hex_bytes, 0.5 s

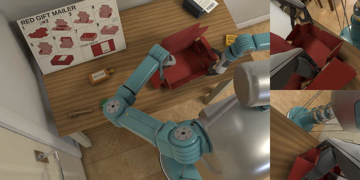R 362 1290 523, -42 76 49, -21 45 -87, 73, tips 15 -12 123, 16 107 123, 6 44 74. L 136 1318 503, -33 94 -2, -85 -31 -42, 0, tips 14 -37 125, 17 -49 123, 7 -45 62. Base. Camera 2139, 1 96 29, 100 -1 0

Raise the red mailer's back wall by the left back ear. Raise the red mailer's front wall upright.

6EC6FB8B667691195E41B8008008007F17DC80E800800800800800800800800800FEB800800800800800800800800800800800800
